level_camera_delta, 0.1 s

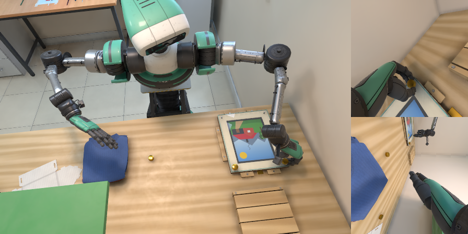R -374 732 366, -7 64 -76, 99 -2 -10, 30, tips 55 104 74, 27 144 97, 5 153 102, -18 145 97, -40 123 85. L 413 887 364, 1 100 2, -97 0 22, 16, tips 16 -30 124, 24 -62 126, 6 -60 125, -10 -41 63, -21 -39 57. Base. Camera 922, -5 82 57, 100 6 0

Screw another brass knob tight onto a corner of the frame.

R499501500500500500501t500500500i500500500m500500500r500499500l500501499 L498501500500556501485t501480493i498512496m500510496r500500498l500499498 B500500500
